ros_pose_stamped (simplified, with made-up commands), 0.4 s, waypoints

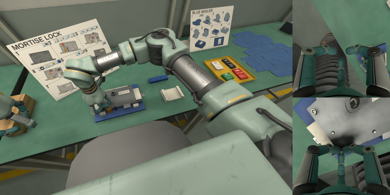R 427 110 42, 0 0 -100, -86 -50 0, 5, tips 0 -11 132, 9 6 132, -9 5 132. L 347 328 170, 0 0 -100, 100 4 0, 25, tips 0 21 132, 18 -10 133, -18 -10 133. Base. Camera 94 -18 537, 54 -17 -82, -29 -96 0
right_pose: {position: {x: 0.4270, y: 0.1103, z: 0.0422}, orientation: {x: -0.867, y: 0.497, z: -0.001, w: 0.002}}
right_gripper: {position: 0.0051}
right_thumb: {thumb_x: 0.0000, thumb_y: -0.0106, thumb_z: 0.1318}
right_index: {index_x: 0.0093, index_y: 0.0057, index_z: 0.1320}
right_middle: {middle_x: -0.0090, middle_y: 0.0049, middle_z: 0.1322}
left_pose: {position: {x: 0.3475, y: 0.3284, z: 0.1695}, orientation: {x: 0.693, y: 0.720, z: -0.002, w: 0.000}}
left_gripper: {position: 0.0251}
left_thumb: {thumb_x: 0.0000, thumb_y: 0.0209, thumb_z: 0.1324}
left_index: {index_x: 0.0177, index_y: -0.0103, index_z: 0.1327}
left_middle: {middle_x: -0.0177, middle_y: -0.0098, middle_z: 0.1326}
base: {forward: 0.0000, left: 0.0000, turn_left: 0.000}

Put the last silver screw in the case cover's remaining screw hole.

right_pose: {position: {x: 0.4276, y: 0.1101, z: 0.0394}, orientation: {x: -0.867, y: 0.498, z: -0.002, w: 0.001}}
right_gripper: {position: 0.0000}
right_thumb: {thumb_x: 0.0000, thumb_y: -0.0083, thumb_z: 0.1301}
right_index: {index_x: 0.0067, index_y: 0.0033, index_z: 0.1300}
right_middle: {middle_x: -0.0064, middle_y: 0.0033, middle_z: 0.1307}
left_pose: {position: {x: 0.3473, y: 0.3278, z: 0.1698}, orientation: {x: 0.693, y: 0.721, z: 0.002, w: -0.007}}
left_gripper: {position: 0.0243}
left_index: {index_x: 0.0182, index_y: -0.0098, index_z: 0.1327}
left_middle: {middle_x: -0.0172, middle_y: -0.0092, middle_z: 0.1326}
base: {forward: 0.0002, left: -0.0003, turn_left: 0.001}
